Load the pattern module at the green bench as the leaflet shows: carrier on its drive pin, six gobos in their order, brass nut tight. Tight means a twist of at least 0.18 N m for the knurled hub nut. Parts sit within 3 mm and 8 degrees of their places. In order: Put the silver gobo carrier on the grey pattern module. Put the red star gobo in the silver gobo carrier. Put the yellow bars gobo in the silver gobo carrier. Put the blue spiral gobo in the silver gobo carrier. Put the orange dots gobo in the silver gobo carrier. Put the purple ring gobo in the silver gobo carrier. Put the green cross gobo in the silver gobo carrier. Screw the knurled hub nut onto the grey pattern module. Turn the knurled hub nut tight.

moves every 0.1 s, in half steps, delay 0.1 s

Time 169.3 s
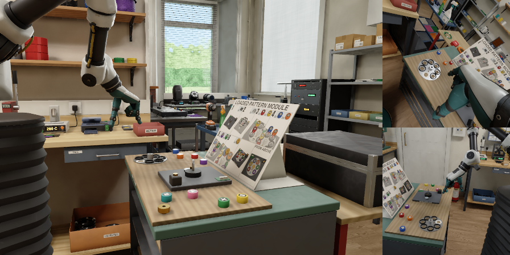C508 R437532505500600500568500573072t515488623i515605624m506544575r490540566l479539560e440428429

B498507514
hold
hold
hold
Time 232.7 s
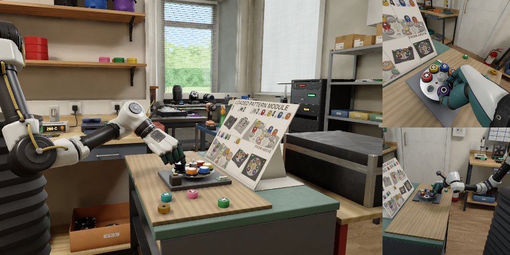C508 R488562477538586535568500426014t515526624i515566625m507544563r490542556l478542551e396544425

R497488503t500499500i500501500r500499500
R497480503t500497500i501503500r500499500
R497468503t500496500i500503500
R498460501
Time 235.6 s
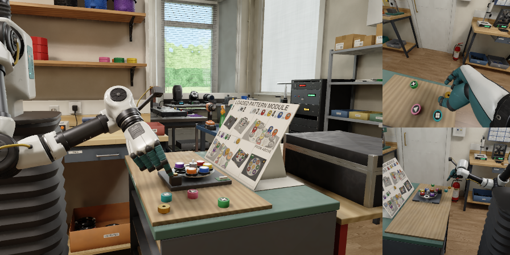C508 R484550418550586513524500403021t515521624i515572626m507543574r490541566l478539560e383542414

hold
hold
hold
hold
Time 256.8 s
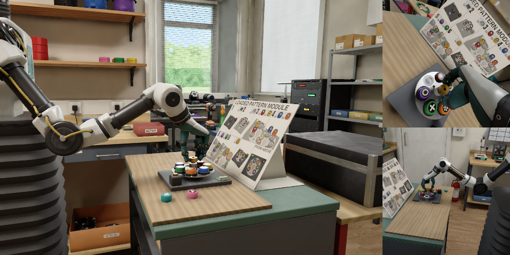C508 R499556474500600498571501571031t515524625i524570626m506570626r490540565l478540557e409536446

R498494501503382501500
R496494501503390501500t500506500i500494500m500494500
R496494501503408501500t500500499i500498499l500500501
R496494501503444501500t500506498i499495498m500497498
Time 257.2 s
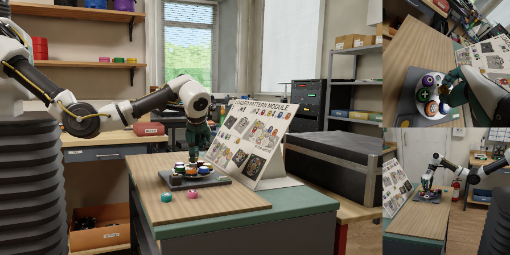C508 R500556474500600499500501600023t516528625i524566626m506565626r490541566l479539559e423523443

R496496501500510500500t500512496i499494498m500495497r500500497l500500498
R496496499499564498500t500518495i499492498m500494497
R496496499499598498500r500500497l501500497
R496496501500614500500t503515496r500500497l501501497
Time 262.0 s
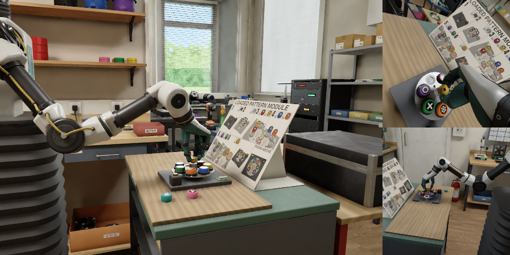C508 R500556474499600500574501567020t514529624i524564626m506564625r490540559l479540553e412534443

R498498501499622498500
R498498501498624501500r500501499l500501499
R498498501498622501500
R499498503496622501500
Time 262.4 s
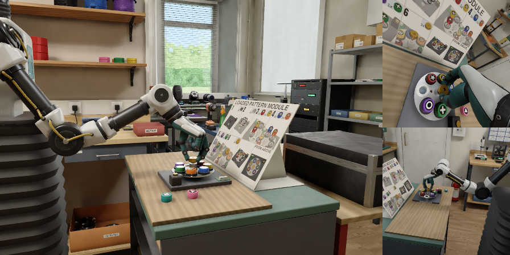C508 R500556474500600501599501489020t515528624i524564626m507563625r490542557l478542551e403539460

R499496503496622501500r499501499
R499496503498624501500
R498496501497622499500
R498496501497614499500t503514496m499495498
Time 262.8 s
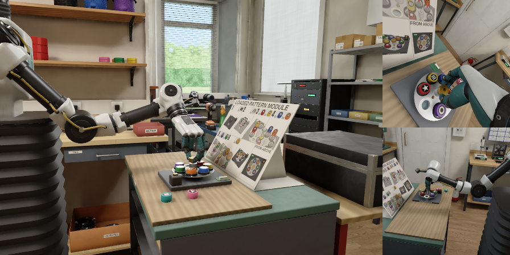C508 R500556474500600501559501419020t514528624i524564626m507563625r490542556l478542551e408531474

R498496501498604501500t503512497i498494498m499496498
R498496501498554501500t501505499i499498499m500498499
R498496501499492503500t500499500i500501500m501501500
R496496501501432502500t501497500i501503500m501503500
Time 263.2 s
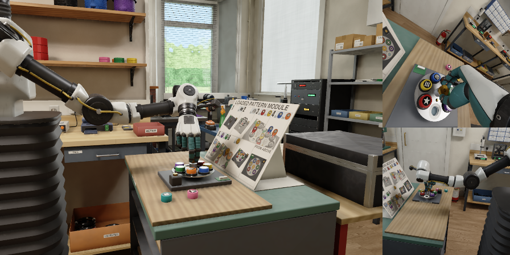C508 R500556474500600499510499401021t514527624i524564625m506563625r490542556l478542551e420518479

R496496501501398502500t501496500i501505500m501505500
R496498501500380500500t500496500
R498496501500376500500
R498496501500376500500t501500500i499502500m500502500r500500503l500498504
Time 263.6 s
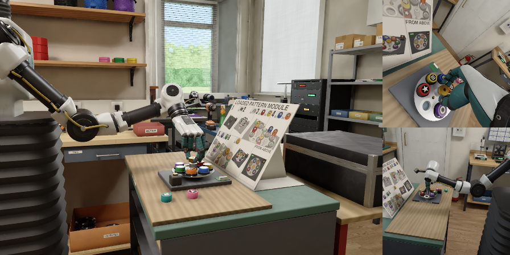C508 R500556474499600500571501429031t514523624i525569625m507568625r490542556l478542551e409530475

R498496501499378498500t500501500i499501500r500499504l500499503
R499496503499380498500m499501500r500498507l501498506
R499496503500378500500t500501500r500499504l501500503
R499496503501376502500r500501503l500500503
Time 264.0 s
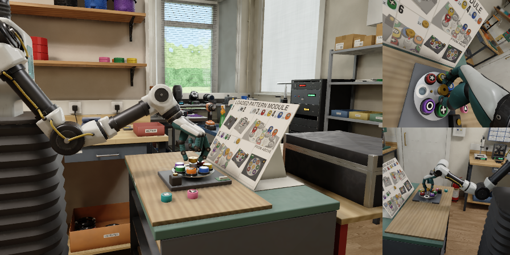C508 R500556474500600499600500504031t515523624i524570625m506570625r490541562l478540556e403539462

R496498501501376502500r500500502l500500502
R496496501503376501500r500500502
R496496501503378501500t500503500i500497500m500497500r500499503l501499502
R498494501503378501500t500505500i500495500m500495500
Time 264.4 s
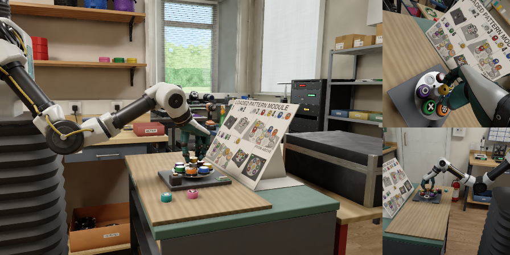C508 R500557474500600499563501577031t515524624i524570625m506570625r490541565l478540558e411535445

R498494501501382502500i500495500
R496492501501396502500t500504500i500495500m500495500
R497494503501420502500t500499500i500499500m500495500
R496494501501476502500t500501500i500498500m500499500
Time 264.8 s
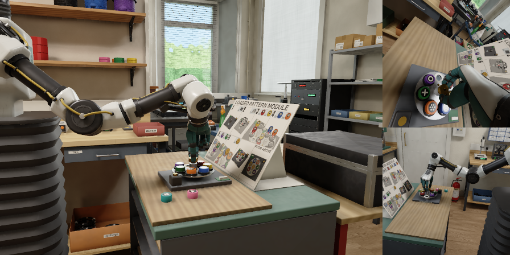C508 R500557474500600499494501600022t515527625i524565626m506564626r490541566l479539560e425521444

R496496499500540500500t500507498i499496499m500499499r500500499l500500499
R493496498500586500500t501514496i499494498m500498498r500500497l500500497
R494496500500608500500t502516496i499493498m500494498l501500497
R496496501502618499500t504514497m500493498r500500497
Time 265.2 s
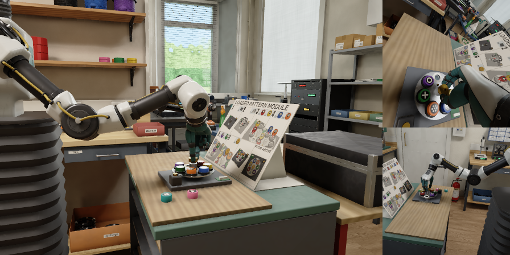C508 R500557474500600499522501597020t513529624i524565626m506564625r490540564l478539558e423524443

R497496503501622497500i499491498m500492497r500500497l501501497
R497496503499624498500
R498496505499624498500r500500497
R499496504500622500500t505513496r500501497l500500498
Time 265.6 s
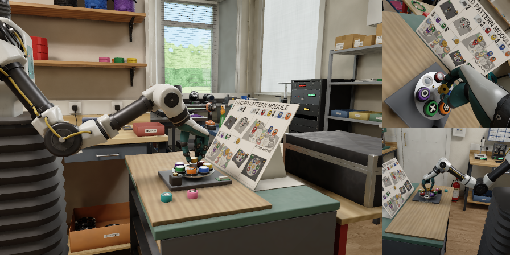C508 R500557473500600500587500550019t513529624i525565626m506563625r490540561l479540555e408537446

R499496503500624500500
R499496503498624501500t505514496r500501497l500501498
R499496504496624499500
R499496504496624499500
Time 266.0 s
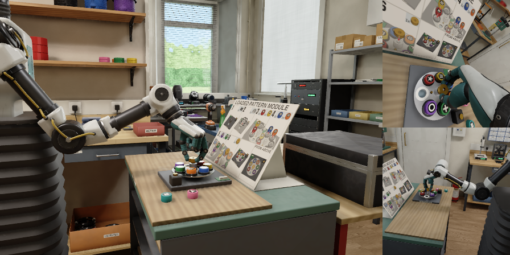C508 R499557473499600501595501469019t514529624i525564626m506562625r490541558l479541552e403538464

R499496504497622499500i498493498m500495498r500501499l500501499
R501496504497622499500
R501496502498614501500
R501494502498602501500t504513497i499494498m500496498r500501499
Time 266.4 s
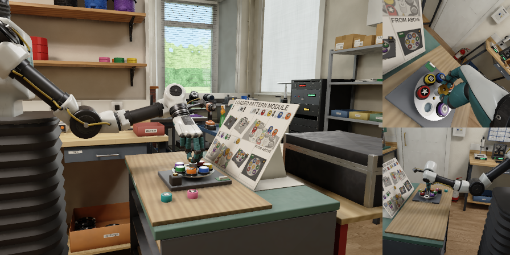C508 R499557474500600500541500409019t514528624i524564626m506562625r490542557l478542551e411528476

R501494502498552501500t502505499i500497499m500498499
R500494500497492499500t500499500i500501500m500501500r500499500
R500496500500434500500t501497500i500503500m500502500r500499501
R499496503500400500500t501496500i500505500m500504500
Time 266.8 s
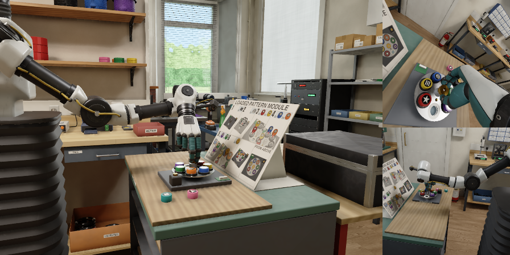C508 R500557474500600500520500402023t513526624i524565626m506564625r490542556l478542551e419519479

R498496501500382500500t501497500i500505500m500504500
R496496501500376500500i500503500
R498494501500378500500t501500500i500502500m500502500r500499502l500499503
R498496501499378498500m500502500r500499504
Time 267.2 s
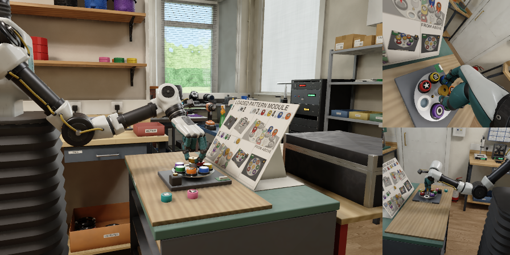C508 R500557474499600500584501446030t514523624i524570626m506568625r490542557l478542551e406533472

R498496501499378498500l501498506
R497496503500378500500i500499500l500499503
R499494503500376500500i500499500r500500502l500500503
R496496501501376502500r500500502l500500502
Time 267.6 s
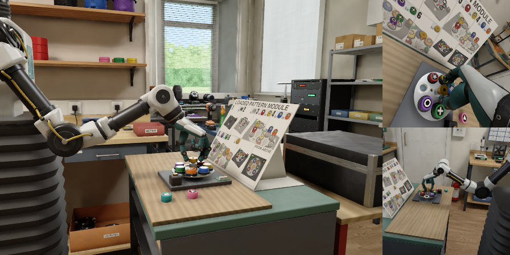C508 R500557474500600499597500525031t514524624i524570626m506570625r490541561l478540556e404539457

R496496501503378501500
R496496501503378501500r500500502
R498496501501380502500r500500502l501500501
R498494501501382502500t501502500i500497500m500498500r500499503l501499501
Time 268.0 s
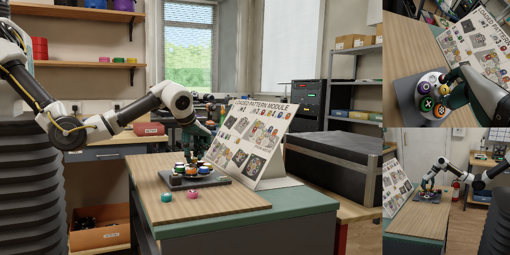C508 R500557474501600499546501589031t514524624i524570626m506570625r490541564l478540558e414533442

R499494503501398502500t501505500i500495500m500496500
R496494501503418501500i500494500m500496500
R494494502502450499500t500504500i500494500m500496500
R496494499500478500500t500499500i500499500m500496500
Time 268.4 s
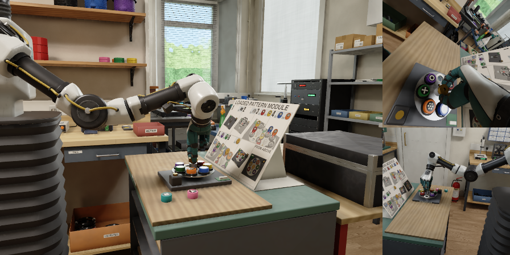C508 R500557474500600500483500599024t515527625i524565626m506566625r490540566l479539559e428518446

Rm500496500
Rm500498500
Rt500507499i499494499
R498496501500510500500t501512497i499491498m500496498r500500498l500501498
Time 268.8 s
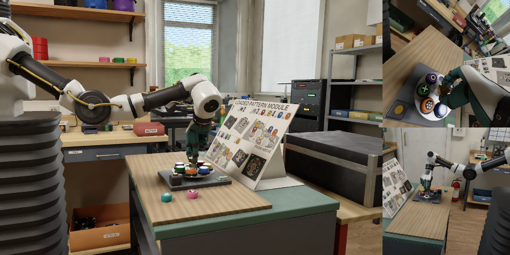C508 R500556474500600500478500598024t515526625i524565626m506564626r490540566l479539559e430515448

R498496501500542500500t501516496i499490497m500494497r500500497l501500497
R496498499499574498500l501500497
R496496499499598498500i498490497m499494498r500500497l501500497
R496496501500612500500t503514496r500500497
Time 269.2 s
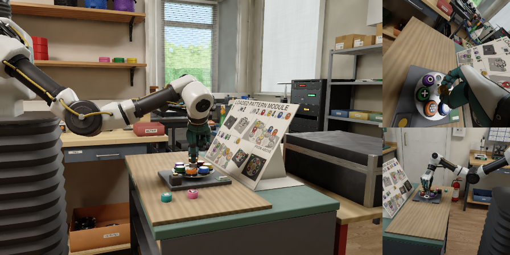C508 R500557474500600499512501599020t514529624i525564626m507563625r491540563l480539556e425522444

R499498503500618500500l500500498
R499498503499620498500r500500497l500500498
R499496503499622498500
R499496503499624498500
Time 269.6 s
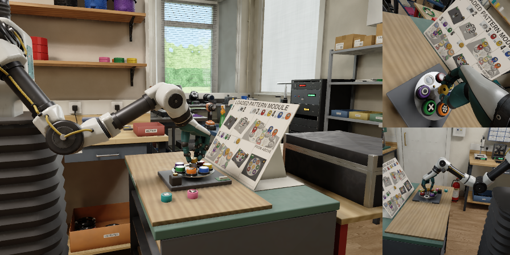C508 R500557474500600500580500561020t514528624i525564626m506562625r491540560l479539554e410535445

R499496503500624500500r499501498l500501498
R498498501498622501500
R498496501498622501500
R499496503497624499500t504515496m500496498r500501499l500501499
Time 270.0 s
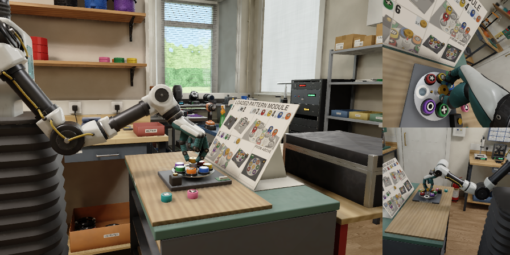C508 R500557474500600501598501481020t514528624i524563626m506562625r490540557l479540552e403539462

R499496503498622501500
R499496503498624501500
R499496503498618501500r500502499l500501500
R499496503498612501500
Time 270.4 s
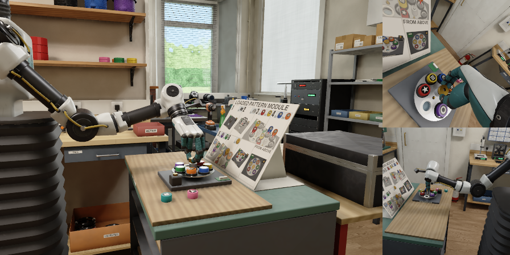C508 R500557474500600501552501415020t514528624i524563626m506562624r490541557l478541551e409530475

R501496502498588501500t503510498i499494498m500497499r500501500
R500496500499528503500t501502500i500499500m500499500r500499500l500499500
R498496501499466503500t501498500i500502500m500501500
R498496501501416502500t502496500i500504500m500503500r500499500
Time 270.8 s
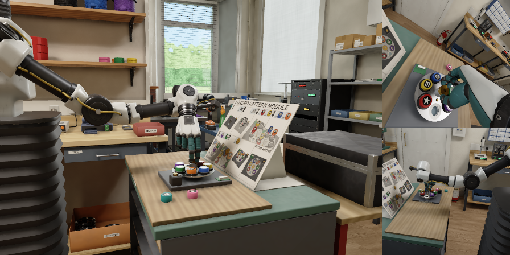C508 R500557474500600500513500401021t512526624i524563626m505563625r490542556l478541551e420518479

R496498501501390502500t501496500i500505500m500504500
R496496501500380500500
R496496501499378498500t500499500i500504500m500503500r500499502l501500501
R498494501499378498500t501501500r500498503l500499503
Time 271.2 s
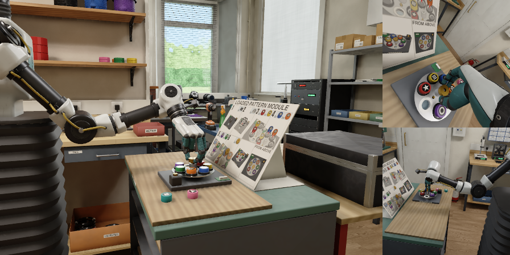C508 R500557474499600500576501435030t514522624i524568626m505567625r490541556l478541551e408532474

R498496501500376500500i499501500m501502500r500499506l500499503
R499496503500376500500r500500504l501499506
R499496503500376500500r500500503
R497496503500376500500r500500502
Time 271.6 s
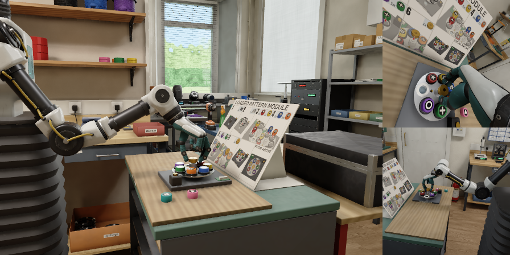C508 R500557474500600499599500513031t514524624i524570626m506569625r491540562l479539556e404539460

R496496501501376502500r500500502l500500502
R496496501501376502500r500500502
R498494501503378501500t501505500i500494500m500496500r500501503
R496496501503380501500
